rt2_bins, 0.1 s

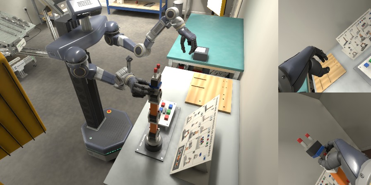R 592 -342 445, 100 -3 0, -3 -94 34, 31, tips 21 28 124, 22 77 126, 6 70 124, -10 43 56, -22 42 51. L 662 97 407, 9 -8 -99, -97 21 -10, 23, tips 15 -28 125, 24 -66 126, 7 -66 126, -10 -40 66, -21 -39 59. Base. Camera 777 -921 972, -30 68 -67, 93 37 -3

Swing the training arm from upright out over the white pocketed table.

0 128 129 127 114 128 128 212 128 128 128 128 128 128 128 128 128 128 128 128 128 128 128 128 128 128 128 128 128 192 128 128 128 128 128 128 128 128 128 128 128 128 128 128 128 128 128 128
